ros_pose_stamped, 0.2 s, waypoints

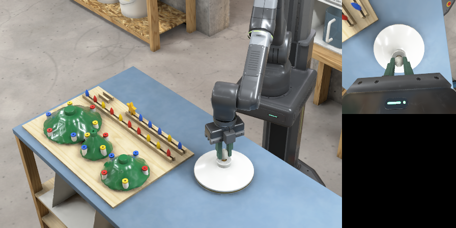R 567 43 86, 0 0 -100, -76 64 0, 22. Base. Camera 1756 582 1298, -67 -41 -63, -49 87 -4
pose: {position: {x: 0.5668, y: 0.0428, z: 0.0863}, orientation: {x: -0.422, y: 0.907, z: 0.001, w: 0.001}}
gripper: {position: 0.0217}
base: {forward: 0.0000, left: 0.0000, turn_left: 0.000}

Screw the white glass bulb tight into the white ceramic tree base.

pose: {position: {x: 0.5666, y: 0.0425, z: 0.0850}, orientation: {x: -0.211, y: 0.978, z: 0.000, w: 0.000}}
gripper: {position: 0.0154}
base: {forward: -0.0004, left: 0.0004, turn_left: 0.000}
